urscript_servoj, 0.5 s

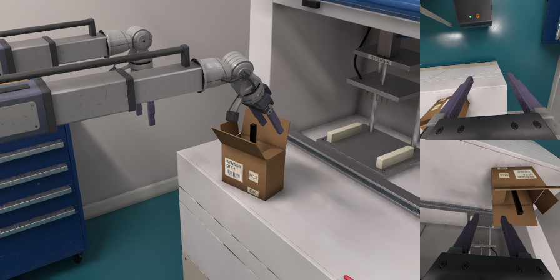R joints 3 142 142 12 -56 -15, 869 -172 244, 57 14 -81, -16 98 6, 50. L joints 0 86 119 0 -90 0, 656 167 199, 0 0 -100, 0 100 0, 80. Torso joints 973. Camera 120 -1094 792, 46 77 -45, 85 -53 -2
servoj([0.0518, 0.142, 0.142, 0.2078, -0.9767, -0.2615]) # right
rq_move(96) # right
servoj([-0.0055, 0.086, 0.119, -0.0015, -1.5701, 0.0064]) # left
rq_move(0) # left
set_torso([0.973])

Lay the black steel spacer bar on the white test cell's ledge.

servoj([-0.0721, 0.149, 0.148, 0.1474, -0.9584, -0.2295]) # right
